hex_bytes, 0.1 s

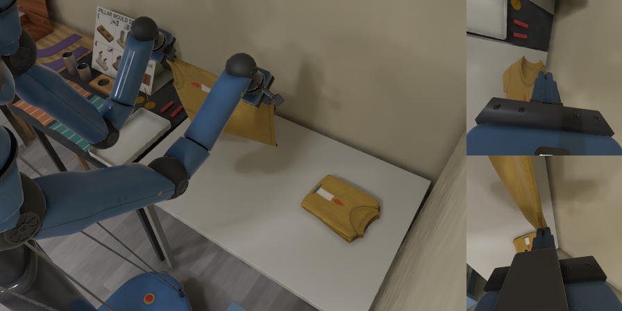R 52 747 869, 31 84 45, 51 -54 67, 3. L -261 745 1108, 12 81 58, 51 -55 66, 4. Base. Camera 1129, -5 75 66, 100 6 0

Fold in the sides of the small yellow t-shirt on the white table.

81A8428257E88257C1FE58257DC7EC7FE82D7C3FFF800800800
